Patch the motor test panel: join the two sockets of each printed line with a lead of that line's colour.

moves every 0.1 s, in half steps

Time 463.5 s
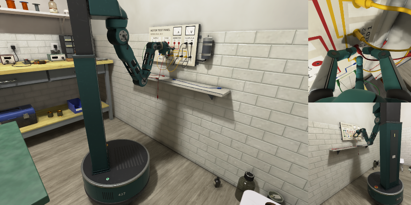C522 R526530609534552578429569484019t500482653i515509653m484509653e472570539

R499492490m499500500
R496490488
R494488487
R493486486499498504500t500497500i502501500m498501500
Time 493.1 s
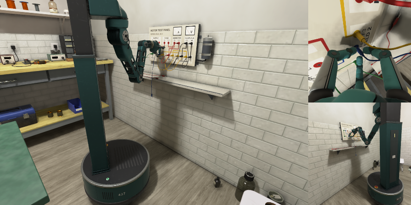C522 R506529627531555578428567481020t500482652i516509652m484509653e462568551

R489510498i499500500
R496508502502502497500
hold
hold
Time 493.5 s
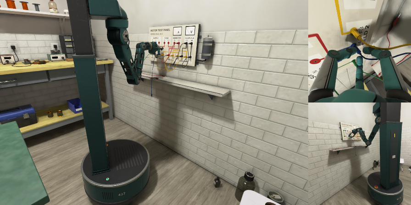C522 R504531627534552578430570484019t500482652i516509652m484509653e459570548

Rt500503500i498499500m503498500
Rt500505500i496498500m505497500
Rt500505500i496498500
Rt500505500i496498500m505497500
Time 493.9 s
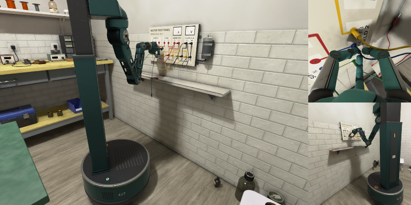C522 R504531627534552578430570484011t500486653i513507652m488507653e459570548

Rt500500499i496498500m505497500
Rt500499500i496497500m505497500
Ri495497500m501499499
Rt500510496i488493493m513493492
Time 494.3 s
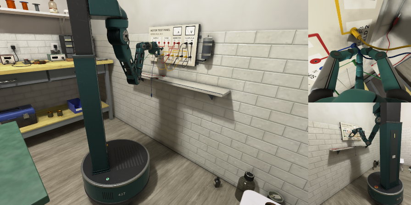C522 R504531627534552578430570484007t500486653i510506654m491505654e459570548

Rt500520490i477487483m524486482
Rt500519489i477487482m525486481
Rt500517490m524486482
R502498504
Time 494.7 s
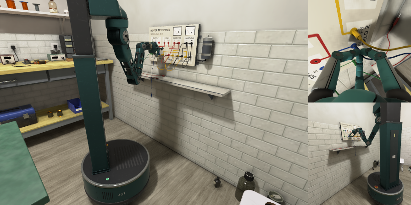C522 R505531627534552578430570485001t500492651i508505652m492505652e459570548

R506498506
R511498509t500516490i476486482m526485481
R515500514t500518489i474485479m528484478
R517504518t500512493i477487483m525485481
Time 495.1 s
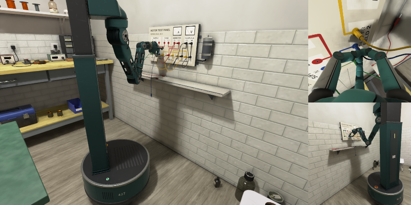C522 R505530628534552579430570484000t500497648i508505652m492504652e460569549

R519506522t500507496i482489487m520488486
R519508522t500503498i486492491m515491490
Rt500499501i492495495m510494494
Rt500497502i494496497m508495496
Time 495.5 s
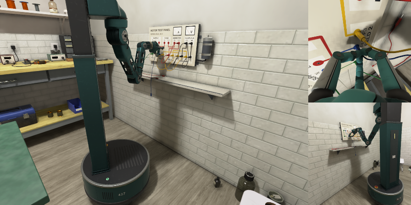C522 R506530628534552579430570484000t500496648i509505652m492505652e461569550

R514510519500502500500
hold
hold
R508506510
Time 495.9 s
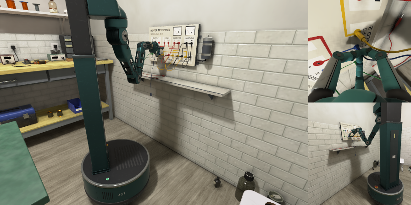C522 R506530629534552579430570485000t500496648i509505652m492505652e461569550

R503504502
R503504502t500495502i497498498m504497497
R502502501t500490503i503502499m497501499
Rt500487503i507504500m493504500
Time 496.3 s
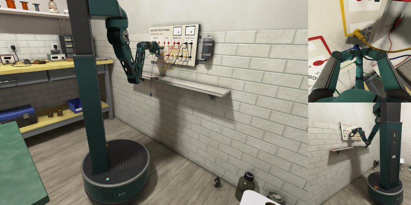C522 R506530628534552578430570485004t500491650i509505652m491505652e461569549

R502502501i507504501m492504500
R501498498t500495501m493504500
R499494494m497502501
R498492492m499500500
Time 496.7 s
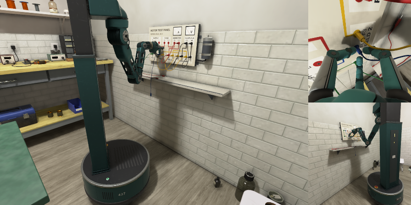C522 R506529628534552578430570485021t500481652i516509652m483510652e461569550

R496490488
R494488487
R491484485501504503500t500497500i503502500m498501500
R483472479503512507500m497502500
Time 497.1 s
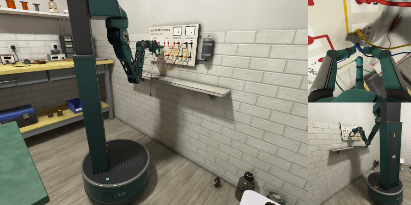C522 R505527625535552578429569486022t500480652i517510652m483510652e461568550

R473460473508522513500t500497500
R461460465515536524500
R450470456520548535500
R442504450521552545500
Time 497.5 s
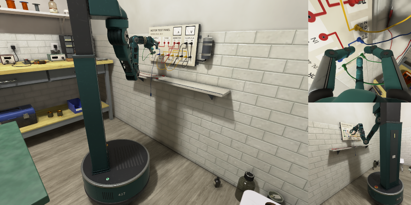C522 R497519617545551574418556511028t500478652i519511652m481511652e453564560

R437542450520550549500
R444576454518542545500
R453600462519532541500
R464616474521522540500
